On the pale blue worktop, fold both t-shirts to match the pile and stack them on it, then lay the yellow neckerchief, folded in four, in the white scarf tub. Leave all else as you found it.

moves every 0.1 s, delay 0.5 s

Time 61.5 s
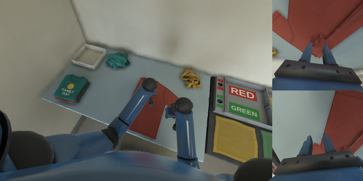C559 R557687314501599515400500504036e558655230 L522685350505595530400504505036e471649273 E506558

R511507530505506500500 L505509457494506503500
R510507529505505500500 L508510458495505502500
R509508529505505500497 L511510459495505502497
R508509527505505499497 L513511460495505502497
R508509526505504499500 L514512462495505502500
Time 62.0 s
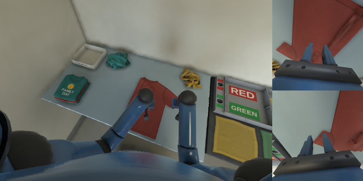C559 R570689333508597524402503521033e558655242 L518688323506599514402503521033e463653259 E506558

R506509524504504500500 L514511465495505502500
R505508520504504500500 L513509471496504502500
R504506515 L510507479497502501500
R502503510502501500500 L507504485498502500500
R501501505 L504502492
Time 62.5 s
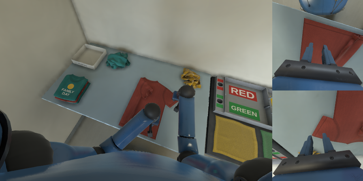C559 R575694348512594532405502530031e559653252 L524694301502600505405501530030e460654253 E506558

hold
hold
hold
hold
hold
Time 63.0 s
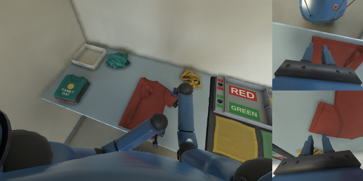C559 R576697356513593535406500534030e560652256 L529698290500600500406500535030e460654252 E506558

R500500499 L501499500
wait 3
R501504500 L501505500
R502509501 L501510500
R503513501 L501514499
R504515501 L502516499
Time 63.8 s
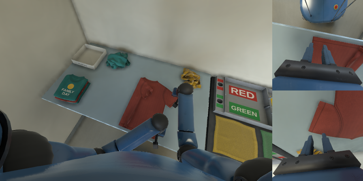C559 R576697356513593535406500534030e560652256 L530697290500600500406500535030e460654252 E506558

R504515501 L502516499
R504513501 L501514499
R503510501 L501511499
R502507501 L501507500
L500503500
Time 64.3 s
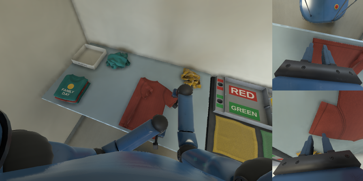C559 R578702356513593535406500534030e560652256 L530703290500600500406500535030e460654252 E506558

hold
hold
R498501500500501500490 L498502501500500500490
R496501501500501500490 L496502502500500500490
R496501501500500500490 L495501502500500500490
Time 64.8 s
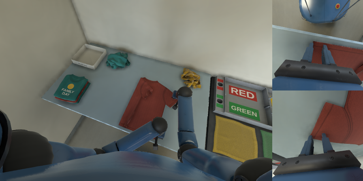C559 R579707357513593535406500534030e561652257 L531708290500600500406500535030e460654252 E506558

R496501501 L496501501
R496501502500500500490 L496502501499500500490
R496501502500500500490 L496502501499500500490
R497501501500500501490 L497502501500500500494
R497501501 L497502501500500501495
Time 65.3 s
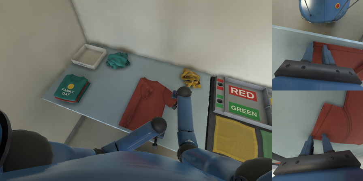C559 R578707357513593535406500535025e560652257 L530708290500600500406500535029e460654252 E506558

hold
R499501500499500500495 L498502500500500500500
R500501500499500500495
R499501500500500500495
L499502500500500500490
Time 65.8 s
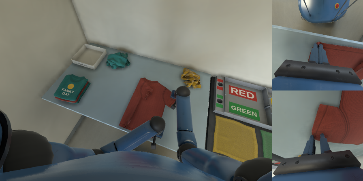C559 R577707358513593536406500535017e560652257 L529708291501600500406500535004e459654252 E506558

hold
hold
hold
hold
R500497500
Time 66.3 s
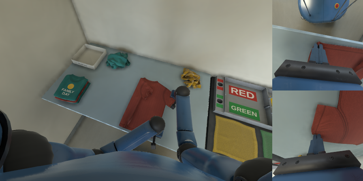C559 R576707358513593535406500535000e560652258 L528708291501600500406501535003e459654252 E506558

R500493499499500500540
R499490498498500501540
R499489497497499501540
R500493497496500502540
R500497498496500502500
R500499499
R500499500499500500500
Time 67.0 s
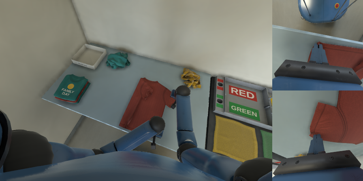C559 R576704357513593534406500535002e560652258 L528708291501600500406501535003e458654251 E506558

hold
hold
hold
hold
hold
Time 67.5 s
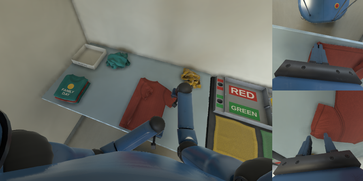C559 R576702356511595529406500535042e560652260 L528708291501600500406501535003e458654251 E506558

R499505503
R499510506
R499511505
R500510504
R500507502
R500503501
R500502500
hold
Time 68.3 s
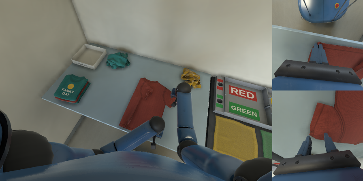C559 R576705358511595529406500535042e560651261 L528708291501600500406501535003e459654251 E506558

hold
R498502500500500500490
R496502501500500500490
R495502502500500500490
R496502501500500500490
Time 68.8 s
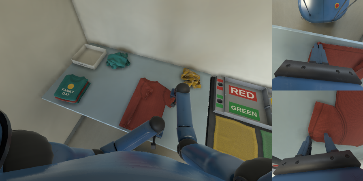C559 R576707359511595529406500535042e561651262 L528708291501600500406501535003e459654252 E506558

R496502501500500500490
R496502501499500501490
R496502501
R497502501500500500500
R497502501500500500490
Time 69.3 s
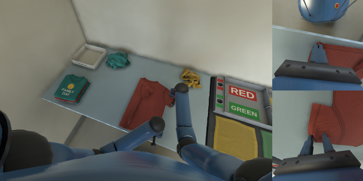C559 R574707359511595529406500535032e560651262 L528708291501600500406501535003e459654252 E506558

R497502501500500500490
R498502500500500500493
R499502500500500501494
hold
hold
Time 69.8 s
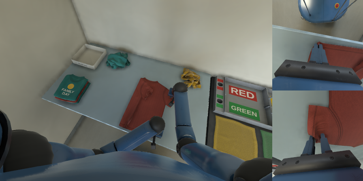C559 R573707360511595529406500535016e560651263 L528708291501600500406501535003e459654252 E506558

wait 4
R499495500500500499500 L498499500499500500500
R497486500 L498495500499500499500
R494477502501500498500 L497491501499500497500
R491472503502500498500 L497488501499500496500
R488472503502500498500 L496488501499500496500
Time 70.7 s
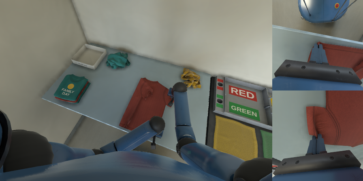C559 R572707360511595529406500535005e560651263 L528708291501600500406501535003e459654252 E506558

R485474505502501497500 L495489501498500496500
R481478507502501496500 L493490502497500495500
R477482508502500496500 L492492503497500493500
R475485509501500496500 L491494504498500493500
R474488509501501495500 L490495503498500494500
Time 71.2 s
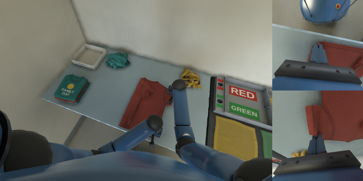C559 R569697361513594531406502535005e558651263 L527704291505600499406506535003e456655250 E506558

R473491509501501495500 L490495503498500493500
R472494510502500496500 L490497503497500493500
R472499510502500496500 L491499504497500493500
R472503510502501496500 L491501504497500492500
R472506509502501496500 L491503504497500491500
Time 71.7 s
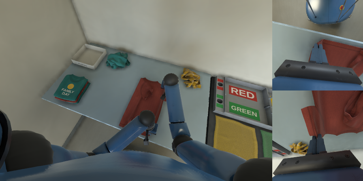C559 R557686365521592534407508536005e553649268 L523699292517598494408518534003e451655247 E506558

R473509509501500496500 L490505503497500491500
R475513509501500496500 L491505503497500491500
R476515508502501495500 L491506503497499491500
R479518507501501495500 L492507502497499491500
R482520506500501496500 L494508502497500491500
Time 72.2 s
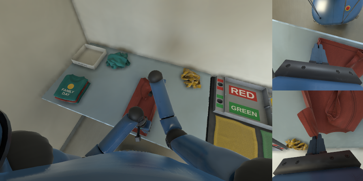C559 R541685370529588536409515538005e546646274 L518699294531594488411533533002e446655242 E506558

R485520505500500497500 L495507502497501492500
R489519504500500497500 L496506502497500494500
R493515503 L497505501498500495500
R496511501500500499500 L498503500499500497500
R498505500 L500501500
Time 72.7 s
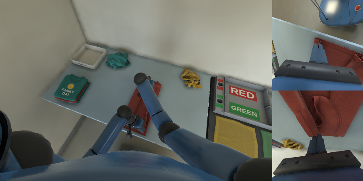C559 R528694375538585537411522539005e537640280 L513702296547587483419550530002e445654237 E506558

L500501500500500499500
L500500500
R500500500
hold
hold
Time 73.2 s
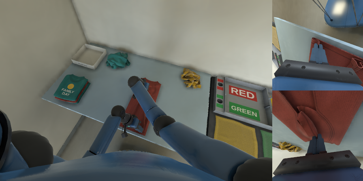C559 R524702376542583537412526540005e534637284 L511705297555581480424558528002e445654236 E506558

hold
R500500500500500500519 L500499499500500502521
L500499500501500504500
R499500499501500502500 L499499501503500507500
R497501499502499505500 L497499501504500510500
R496502498502498507500 L496500501504500512500
